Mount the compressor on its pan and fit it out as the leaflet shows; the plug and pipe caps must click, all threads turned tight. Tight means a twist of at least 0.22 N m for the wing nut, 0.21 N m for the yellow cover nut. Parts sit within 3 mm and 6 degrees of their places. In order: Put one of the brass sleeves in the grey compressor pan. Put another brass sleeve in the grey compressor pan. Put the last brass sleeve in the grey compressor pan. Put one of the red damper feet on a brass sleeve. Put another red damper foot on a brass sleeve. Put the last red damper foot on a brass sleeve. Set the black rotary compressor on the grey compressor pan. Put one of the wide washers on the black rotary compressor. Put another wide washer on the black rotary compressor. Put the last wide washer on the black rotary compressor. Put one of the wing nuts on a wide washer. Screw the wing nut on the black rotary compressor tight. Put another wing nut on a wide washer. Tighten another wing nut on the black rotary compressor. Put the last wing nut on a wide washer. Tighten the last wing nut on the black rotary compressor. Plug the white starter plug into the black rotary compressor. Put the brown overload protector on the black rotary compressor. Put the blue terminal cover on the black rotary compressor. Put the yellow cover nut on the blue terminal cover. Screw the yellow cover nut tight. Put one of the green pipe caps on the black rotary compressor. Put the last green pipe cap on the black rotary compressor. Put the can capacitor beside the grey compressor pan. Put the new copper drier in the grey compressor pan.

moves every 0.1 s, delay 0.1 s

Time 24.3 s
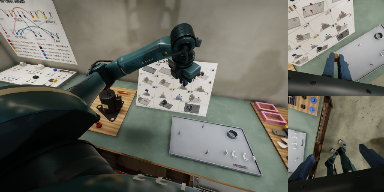C542 R620574237500600500526500403110e618524162 L546577348529590531556510418010e465560341 E541541

L530495452494502497500e532485499
L531495453494502497500e533489497
L531496453493502496500
L531499453492502497500
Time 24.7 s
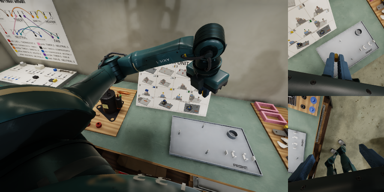C542 R620574237500600500526500403110e618524162 L559574328534591523554501416010e479555340 E541541

L528510455493501501500
L523523460493501506500e533498488
L514538472494501509500e521501491
L506548485495500510500e512512492
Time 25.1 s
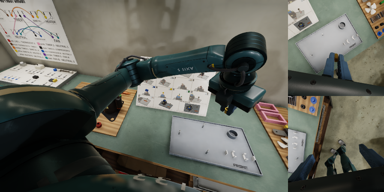C542 R620574237500600500526500403110e618524162 L570581310530594513553495415010e493556336 E541541

L500555493495500511500e508522491
L498556497495500512500
L497556499496500513500
L497553499496500513500
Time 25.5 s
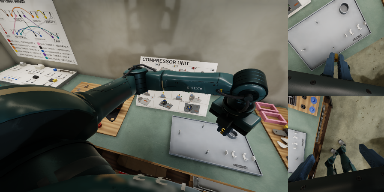C542 R620574237500600500526500403110e618524162 L570604307514599506554497416010e496565332 E541541

L497544499496500510500
L498533499497500507500
L499525500
L500520500
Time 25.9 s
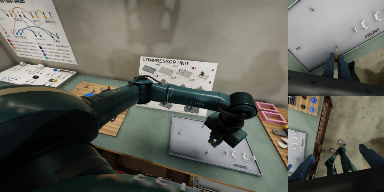C542 R620574237500600500526500403110e618524162 L569621307500600501554500416010e498571328 E541541

L500512500
hold
L500500500
hold
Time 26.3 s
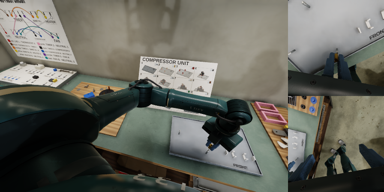C542 R620574237500600500526500403110e618524162 L569625307500600501554501416010e498572328 E541541

L500501500
L501504499
L502507498
L501508498
L500506499
